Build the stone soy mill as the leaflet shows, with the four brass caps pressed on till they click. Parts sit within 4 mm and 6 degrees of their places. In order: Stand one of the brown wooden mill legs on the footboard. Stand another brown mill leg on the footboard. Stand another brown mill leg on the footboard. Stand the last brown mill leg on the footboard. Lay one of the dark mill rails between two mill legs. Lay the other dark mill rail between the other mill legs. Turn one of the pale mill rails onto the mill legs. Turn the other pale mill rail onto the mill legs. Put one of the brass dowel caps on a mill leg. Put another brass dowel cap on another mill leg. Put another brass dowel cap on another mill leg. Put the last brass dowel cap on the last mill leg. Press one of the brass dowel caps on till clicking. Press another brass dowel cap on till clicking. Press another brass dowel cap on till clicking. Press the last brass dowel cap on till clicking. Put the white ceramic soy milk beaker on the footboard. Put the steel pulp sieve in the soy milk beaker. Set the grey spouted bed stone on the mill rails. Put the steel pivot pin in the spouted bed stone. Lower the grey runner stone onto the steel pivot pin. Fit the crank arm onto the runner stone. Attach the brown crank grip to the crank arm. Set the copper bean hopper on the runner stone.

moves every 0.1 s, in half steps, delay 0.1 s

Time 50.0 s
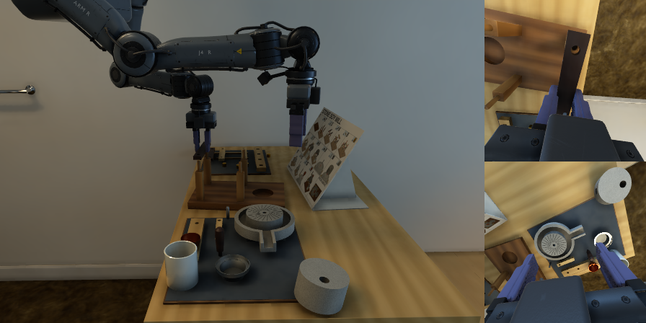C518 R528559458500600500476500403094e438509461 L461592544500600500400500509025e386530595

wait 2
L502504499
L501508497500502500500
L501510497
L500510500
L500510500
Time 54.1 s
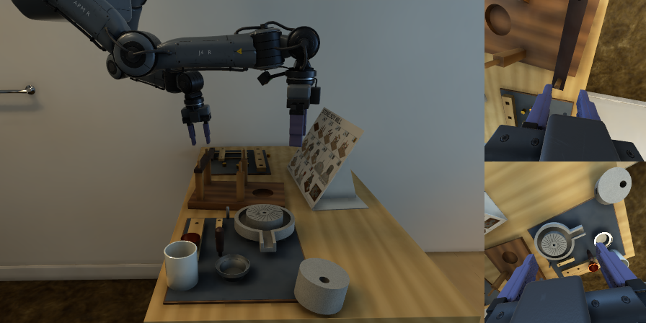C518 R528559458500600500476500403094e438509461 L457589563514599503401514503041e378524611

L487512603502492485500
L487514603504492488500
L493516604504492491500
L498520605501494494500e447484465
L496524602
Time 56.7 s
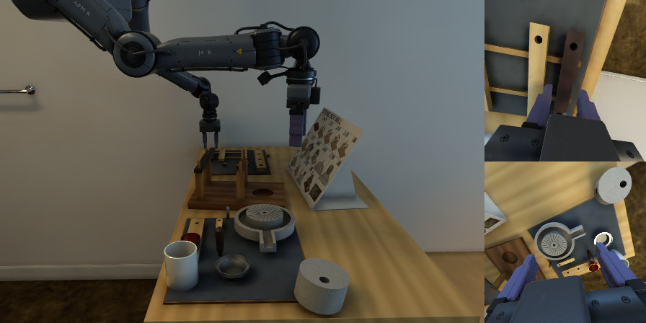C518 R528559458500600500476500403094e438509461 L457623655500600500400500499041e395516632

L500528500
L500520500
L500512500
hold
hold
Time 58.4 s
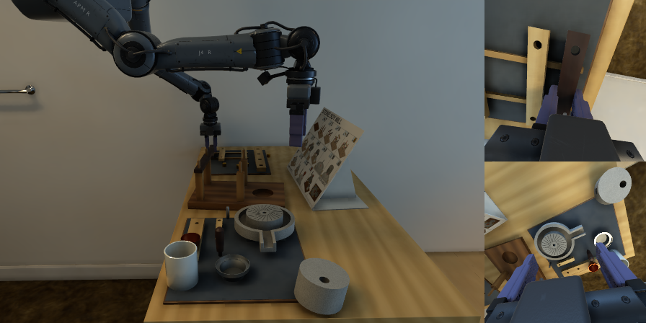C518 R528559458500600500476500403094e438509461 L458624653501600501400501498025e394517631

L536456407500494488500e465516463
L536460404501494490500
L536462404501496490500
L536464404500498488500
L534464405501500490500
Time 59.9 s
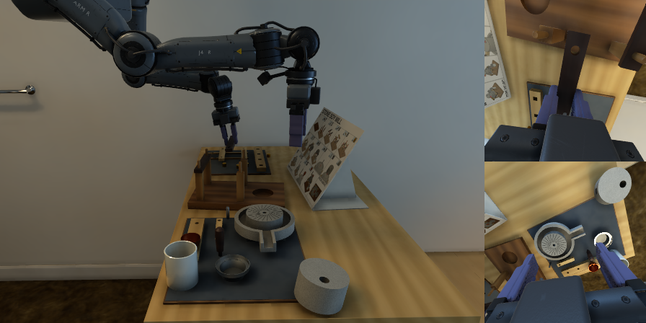C518 R528559458500600500476500403094e438509461 L486593572516599501402516509025e399532596

L526480399500502514500
L526484403500500514500
L523490410500500514500
L517504430500500512500
L512518452500500507500
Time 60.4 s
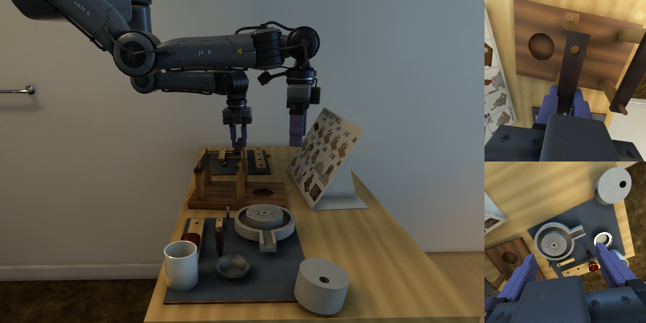C518 R528559458500600500476500403094e438509461 L493589548504600501401504510025e411534577

L506516480
hold
hold
hold
L501504497498498501500
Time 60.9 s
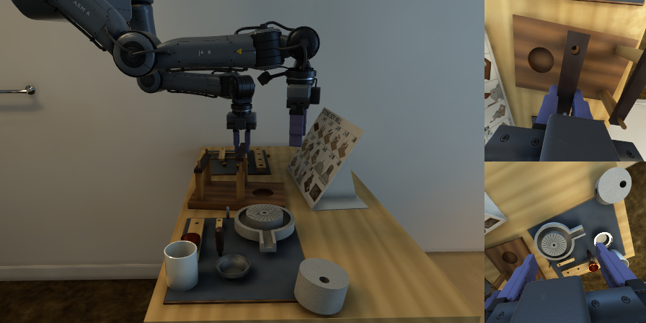C518 R528559458500600500476500403094e438509461 L495592541500600501401500510025e416533576

L500508496
L501508497498500501500
L500510500
L500510500
L500510500
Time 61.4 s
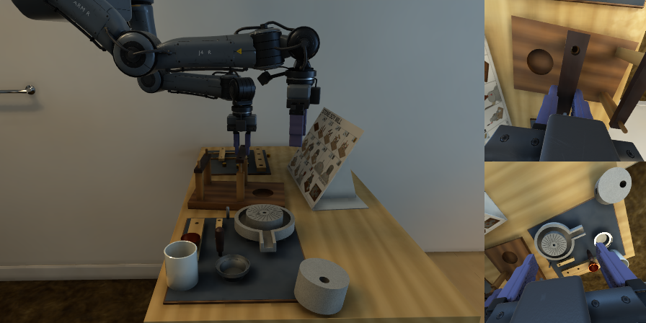C518 R528559458500600500476500403094e438509461 L495594541500600499400500509025e417533576

L500510500
L500510500
L500510500
L500510500
L500508500
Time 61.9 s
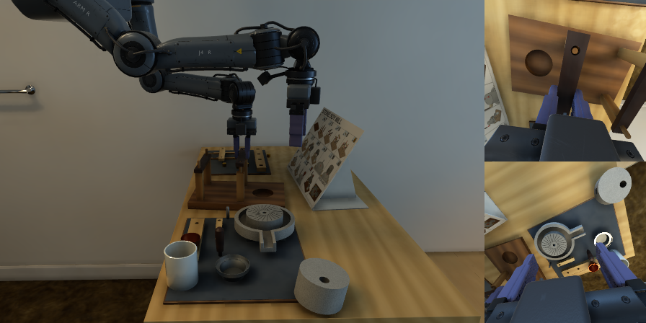C518 R528559458500600500476500403094e438509461 L495597541500600500400500509025e418533579

L500508500
L500510500
L500510500
L500510500
L500510500
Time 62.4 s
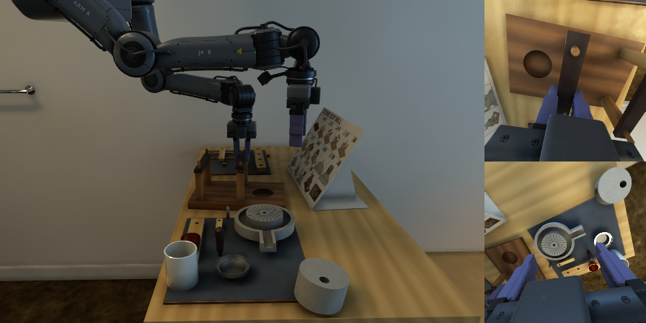C518 R528559458500600500476500403094e438509461 L495599541500600499400500509025e419533580

L500510500
L500510500
L500510500
L500510500
hold
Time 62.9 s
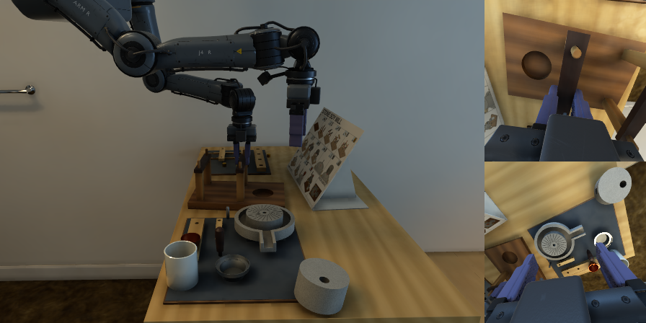C518 R528559458500600500476500403094e438509461 L495602541500600499400500509025e420533582

hold
hold
L500504500497500499512
hold
L497504499
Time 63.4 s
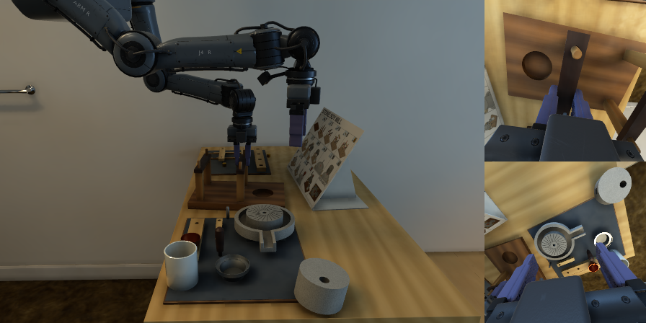C518 R528559458500600500476500403094e438509461 L495602541500600499400500509025e421533582

L497502499500500500500
hold
hold
L500486500
L500460500
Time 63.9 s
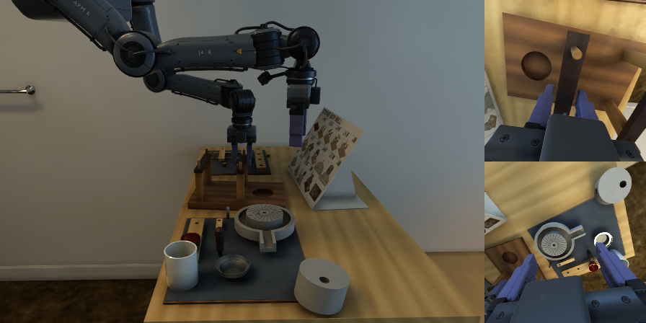C518 R528559458500600500476500403094e438509461 L495603541500600499400500509037e420533583

L500432504500496500504
L501412513500488500500
L500422526500478500500
L500452538501470502500
L501480547501464502500
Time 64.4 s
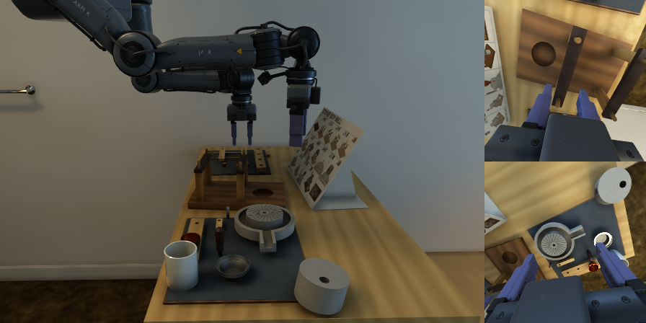C518 R528559458500600500476500403094e438509461 L495584545500600499400500497041e413533570

L501500547501464502500
L500512545500464500500
L503516546502464499500
L501516547502464499500
L502516544500462500500
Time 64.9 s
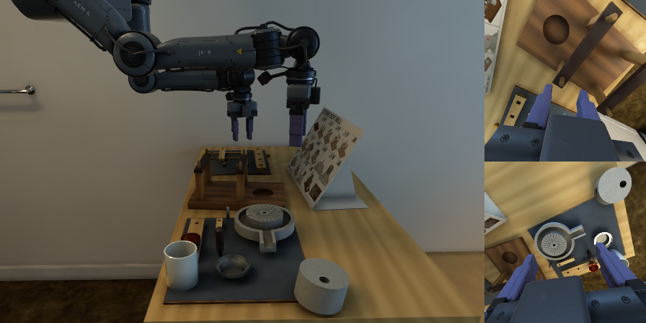C518 R528559458500600500476500403094e438509461 L495585558500600499407500463041e410533572

L502514544500464500500
L502514544500464500500
L500516545500464500500
L500516545500464500500
L502516544500464500500
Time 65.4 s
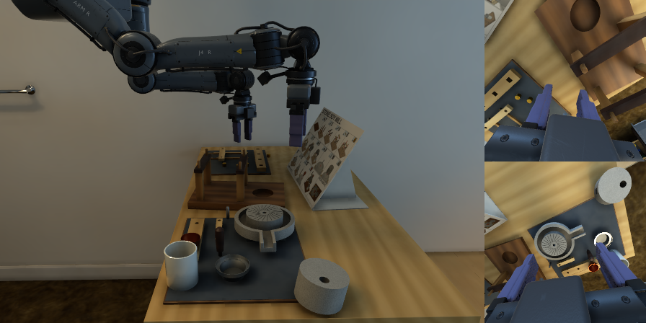C518 R528559458500600500476500403094e438509461 L495590570500600499426500433041e407534577

L503516546500464500500
L500516545500464500500
L500514545500464500500
L502514544500464500500
L502516544500464500500
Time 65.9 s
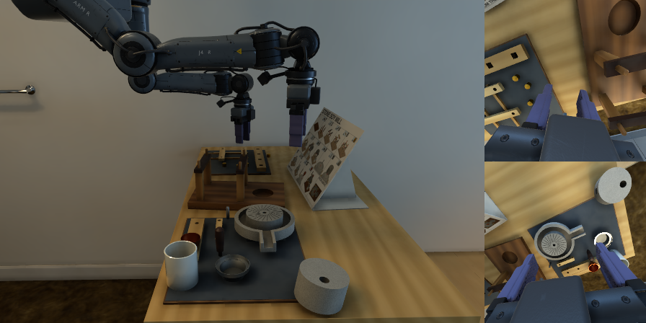C518 R528559458500600500476500403094e438509461 L495594583500600499454499411041e406534579

L500516545500464500500
L500516545503464501500
L503514546503464501500
L503514546500464500500
L502514544500464500500
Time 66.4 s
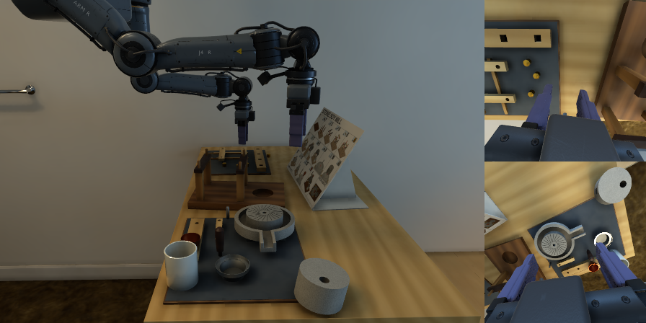C518 R528559458500600500476500403094e438509461 L496598595500600500487500401041e407534582

L499516543500464500500
L500516545500464500500
L502516544500464500500
L502514544502464499500
L500514545502464499500
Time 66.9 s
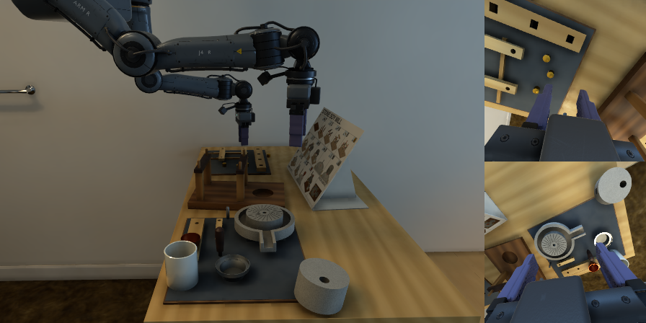C518 R528559458500600500476500403094e438509461 L496603607500600499522499402041e410534583

L500516545500464500500
L503516546500464500500
L503514546500464500500
L500514545500464500500
L500516545500464500500
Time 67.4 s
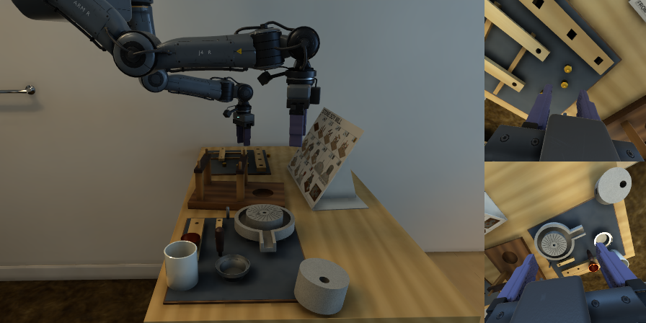C518 R528559458500600500476500403094e438509461 L496607621501600499557499418041e415533586

L500516545501464502500
L502514544501464502500
L502514544502464499500
L502516544502464499500
L500516545500464500500
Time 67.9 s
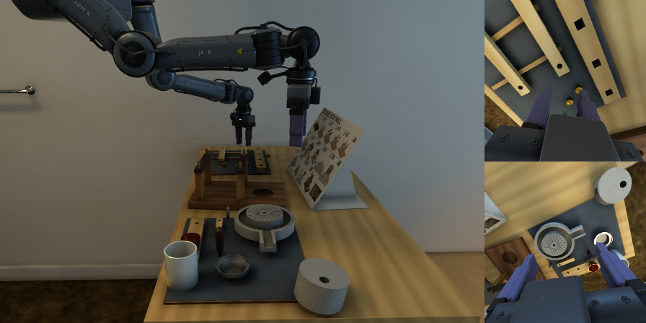C518 R528559458500600500476500403094e438509461 L496611632500600500580500440041e420533588

L503514546500464500500
L502514544500464500500
L500514545500464500500
L500516545501464502500
L503512534501472502500
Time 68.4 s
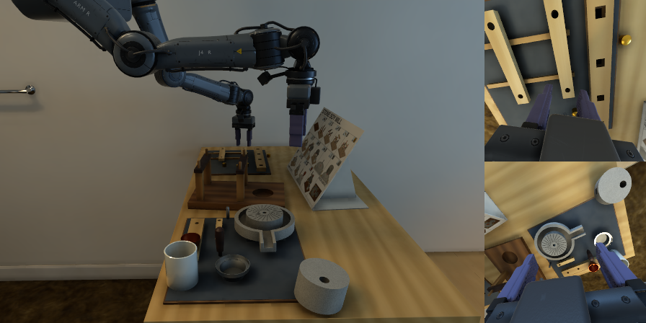C518 R528559458500600500476500403094e438509461 L496616645500600499596500471041e428530593

L500504514500488500500
L499500503
hold
hold
L500506519502484499500
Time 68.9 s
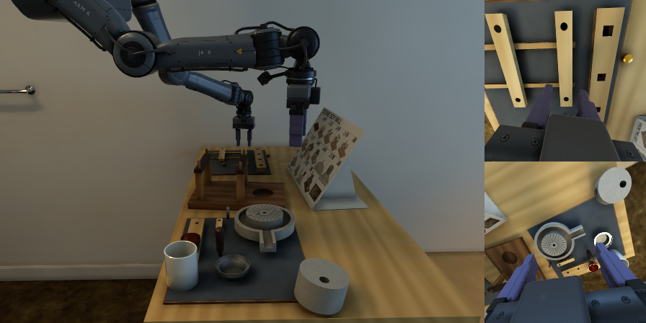C518 R528559458500600500476500403094e438509461 L497617648500600500598500480041e431529595

L499514536500470500500
L502512537500472500500
L503506527500478500500
L500504512500488500500
hold
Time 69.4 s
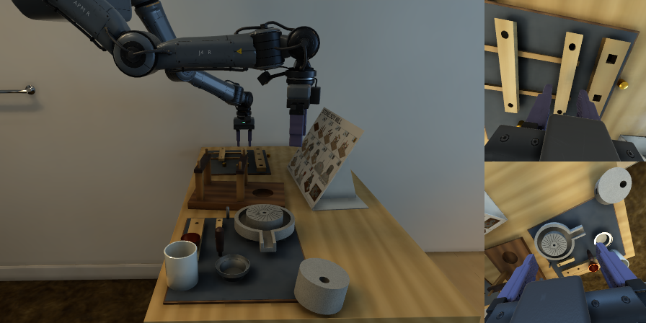C518 R528559458500600500476500403094e438509461 L497619656500600500600500501041e437526600

hold
hold
L498516497
L500532496
L501536497
L502534499
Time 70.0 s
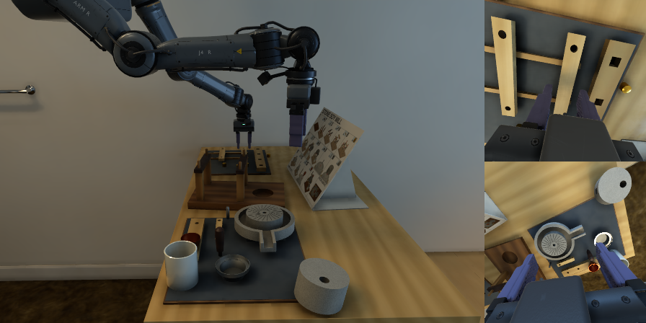C518 R528559458500600500476500403094e438509461 L496623655500600500600500501041e438525601

L500530500
L500522500
L501510502
hold
hold
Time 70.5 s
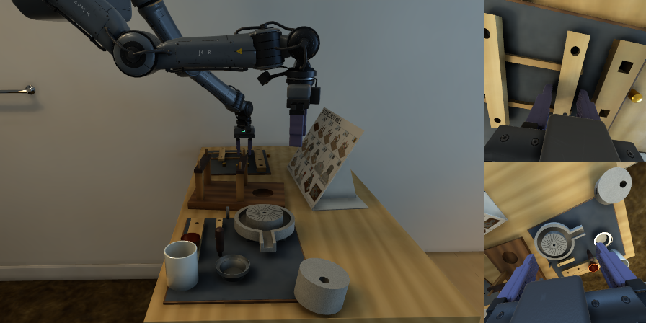C518 R528559458500600500476500403094e438509461 L497630655500600500600500501041e443522605

L500500500500500500460
hold
hold
hold
hold
hold
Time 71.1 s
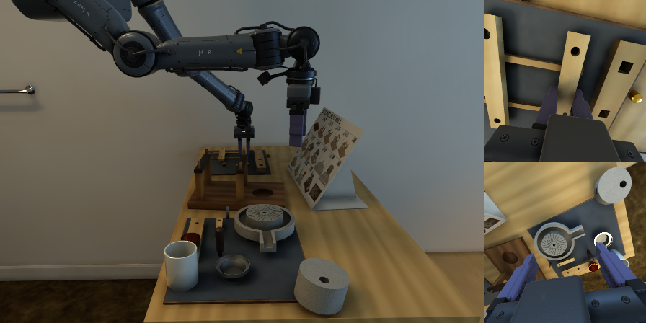C518 R528559458500600500476500403094e438509461 L497630655500600500600500502025e443522605

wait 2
L499472498500502500500
L500444493500504500500
L499432465498512501500
L502428435498522501500
L501440412500530500500
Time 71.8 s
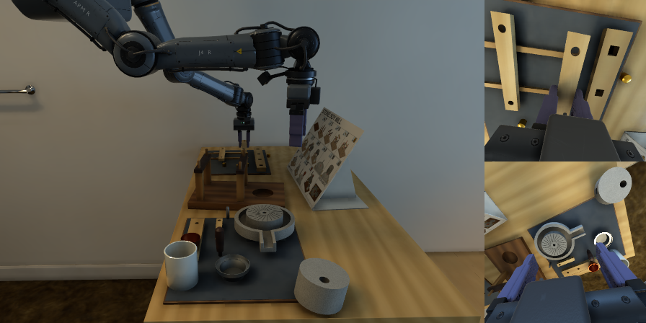C518 R528559458500600500476500403094e438509461 L497615648500600500600500492025e432529594

L501456400500534500500
L501466397498536501500
L503472396498538501500
L503476396500538500500
L500476396500538500500
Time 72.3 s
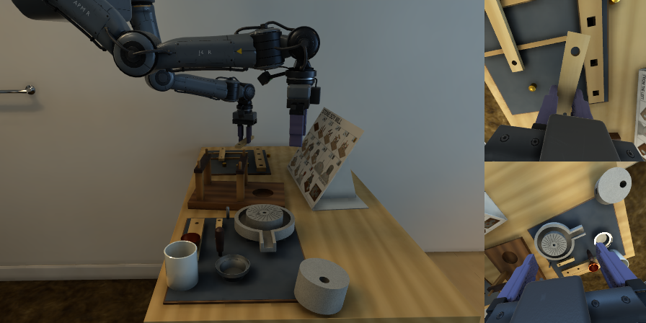C518 R528559458500600500476500403094e438509461 L498606623500600500592500462025e420533585

L498474395498538501500
L495474399498536501500
L492474401500536500500
L489476400500536500500
L485476401498536501500
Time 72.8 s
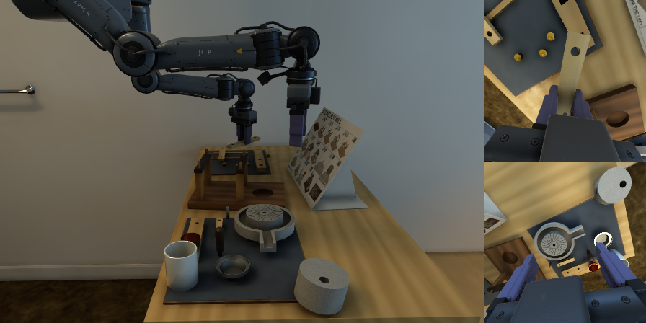C518 R528559458500600500476500403094e438509461 L496598592500600501571501429025e407534582

L482474400498538501500
L478474402500538500500
L477474403500536500500
L474474403497536499500
L470474403498538501500
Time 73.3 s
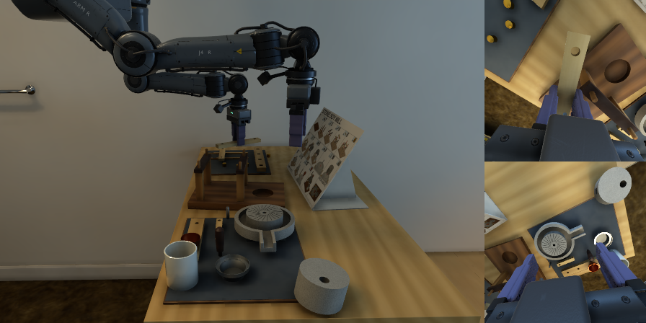C518 R528559458500600500476500403094e438509461 L491592567500600501545501410025e402534584

L466474405500536500500
L466474405500536500500
L466478405498536501500
L467484407498536501500
L469498413498534501500
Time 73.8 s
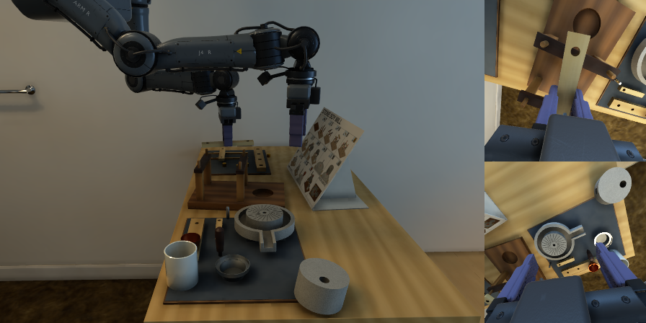C518 R528559458500600500476500403094e438509461 L481585541500600500511500401025e403534586

L472514423500530500500
L480530446500520500500
L490540473498510501500
L496528490
hold
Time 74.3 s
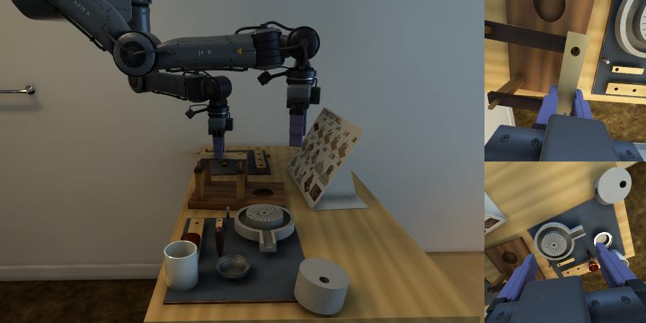C518 R528559458500600500476500403094e438509461 L476592526499600500491500400025e406534583

hold
hold
L500500500
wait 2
L502504499501500497500
L502508499
L500510500
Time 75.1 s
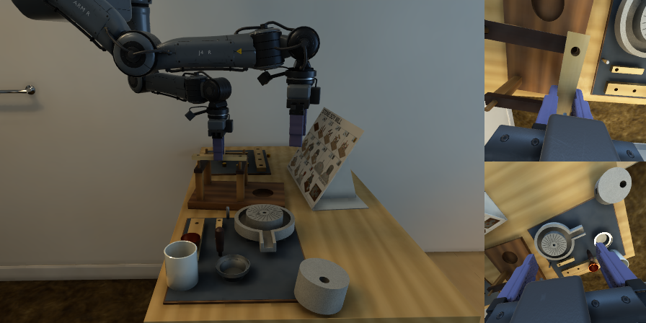C518 R528559458500600500476500403094e438509461 L476592525501600500491500400025e406534583

L499512498
L499512498
L502510499
L502510499
L500510500
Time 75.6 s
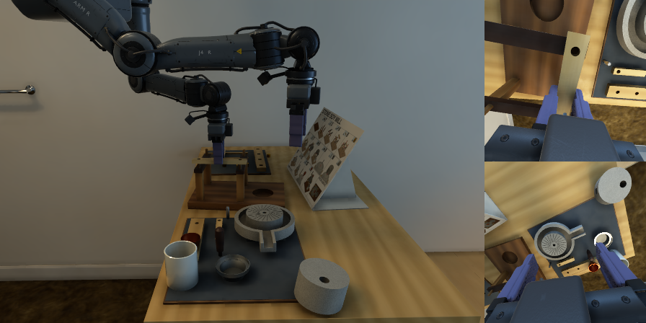C518 R528559458500600500476500403094e438509461 L476595525501600500491500400025e406534583

L500510500
L500510500
L500510500
L500512500
L500512500
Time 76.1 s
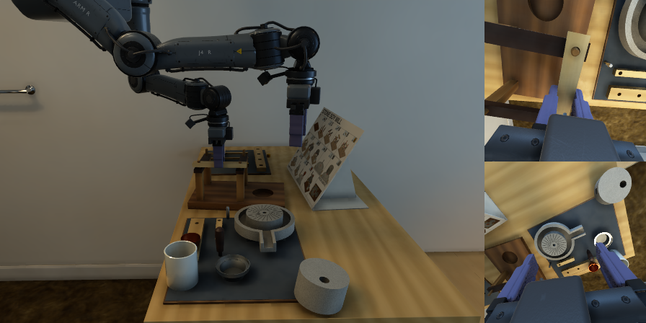C518 R528559458500600500476500403094e438509461 L476599525501600500491500400025e406534582

L500510500
hold
hold
hold
L500500500
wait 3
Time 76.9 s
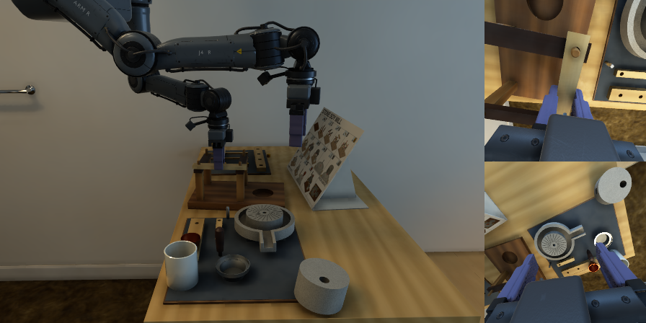C518 R528559458500600500476500403094e438509461 L476600525501600500491500400025e406534582

L500500500500500500512
hold
hold
hold
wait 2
L500492500
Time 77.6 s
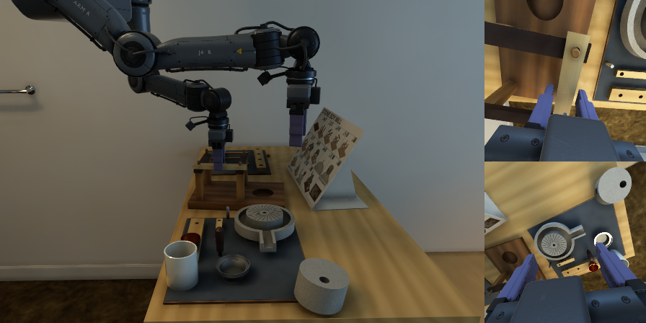C518 R528559458500600500476500403094e438509461 L476600525501600500491500400037e406534582

L499468503500502500500
L500452519500506500504
L498452553500516500500
L497466582500526500500
L495492598500532500500
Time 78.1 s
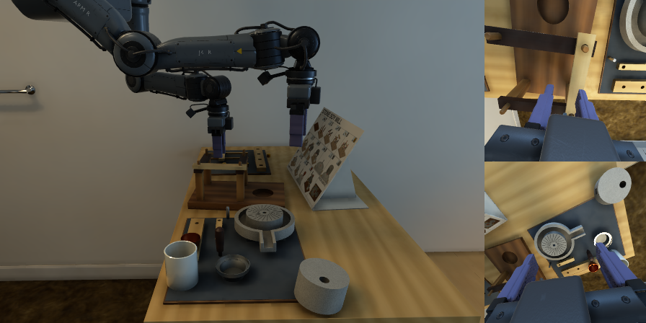C518 R528559458500600500476500403094e438509461 L476590533501600500482500402037e403534585

L496514602500534500500
L496524602501534502500
L496526602503532501500
L498526601502532499500
L497528604500532500500
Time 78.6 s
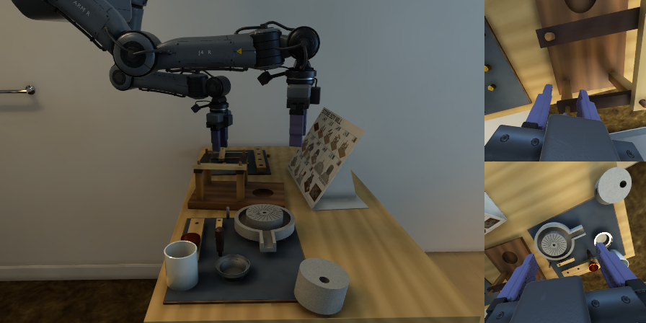C518 R528559458500600500476500403094e438509461 L475594561500600500452500412041e389532587

L496528602500534500500
L496526602502534499500
L496526602502532499500
L497526604500532500500
L496526602501532502500
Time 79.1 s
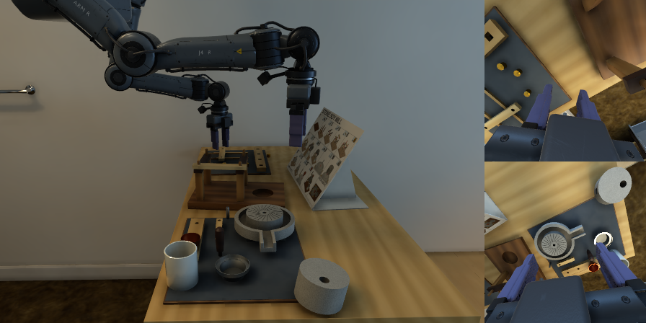C518 R528559458500600500476500403094e438509461 L473602590500600499427500432041e385531581

L496526602503534501500
L497526604502534499500
L497526604500532500500
L499526603500532500500
L496524602502532499500
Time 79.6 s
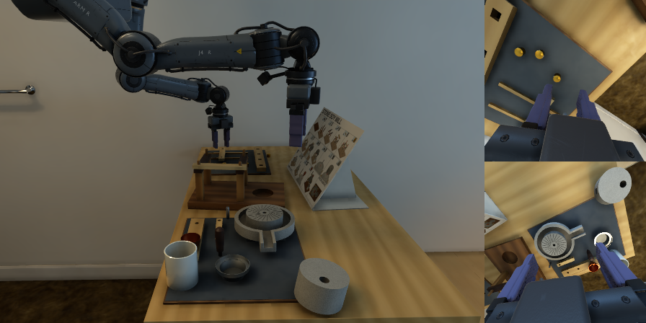C518 R528559458500600500476500403094e438509461 L472610618500600499409500458041e393533585

L494524603502532499500
L496526602501532502500
L498526601501532502500
L498522594500530500500
L496518576500524500500
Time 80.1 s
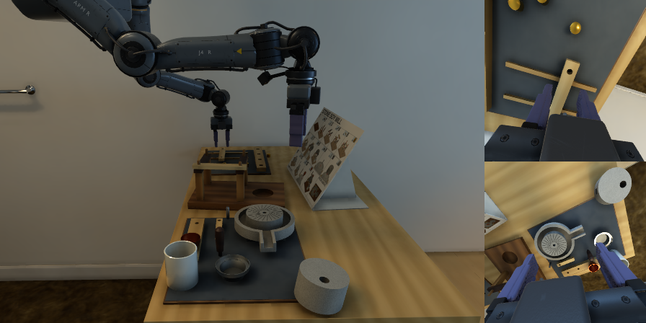C518 R528559458500600500476500403094e438509461 L471617649499600500400499491041e403529611

L499512550502516499500
L499506522
hold
L499500498500500500500
hold
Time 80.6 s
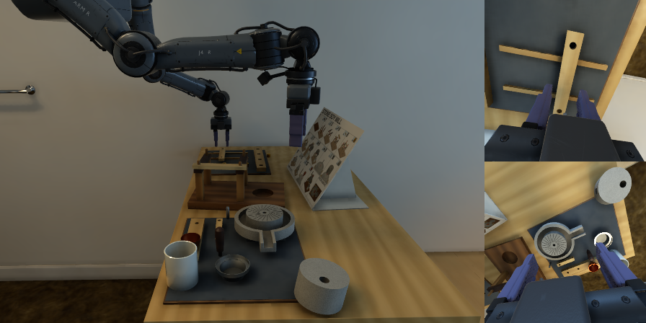C518 R528559458500600500476500403094e438509461 L470619655500600500400500499041e405526616

hold
L502516499
L502532499
L502536499
L499534498
L500530500
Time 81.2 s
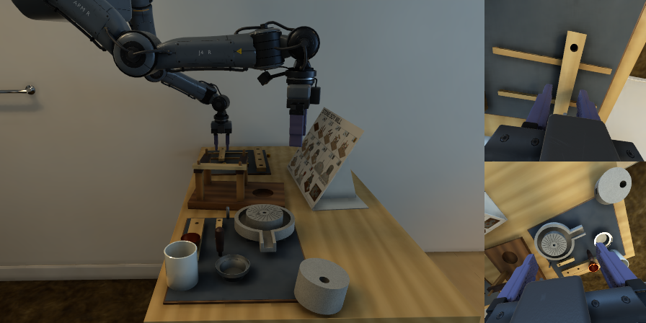C518 R528559458500600500476500403094e438509461 L471625655500600500400500499041e407526618

L500522500
L500510500
hold
L500500500
L502500499500500500460
